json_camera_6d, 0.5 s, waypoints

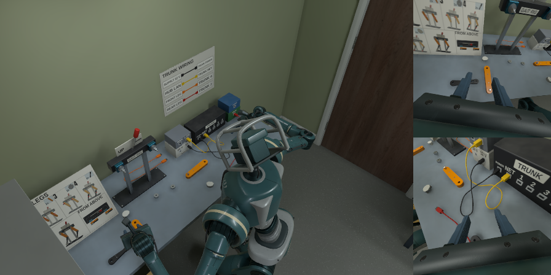R 161 -14 1935, -68 64 36, -27 -67 69, 54. L -303 377 1332, -40 -1 92, 86 -35 37, 45. Base. Camera 1443, -1 -71 -70
{"right": {"position": [0.161, -0.014, 1.935], "rotation": [-0.685, -0.366, -0.630, -0.272, -0.673, 0.688], "gripper": 0.054}, "left": {"position": [-0.303, 0.377, 1.332], "rotation": [-0.317, -0.937, -0.145, 0.862, -0.348, 0.368], "gripper": 0.045}, "base": [0.000, 0.000, 0.000]}

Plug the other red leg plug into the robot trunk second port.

{"right": {"position": [0.144, 0.087, 1.855], "rotation": [-0.465, -0.127, -0.876, -0.758, -0.454, 0.468], "gripper": 0.061}, "left": {"position": [-0.303, 0.377, 1.332], "rotation": [-0.317, -0.937, -0.145, 0.862, -0.348, 0.368], "gripper": 0.045}, "base": [0.000, 0.000, 0.001]}
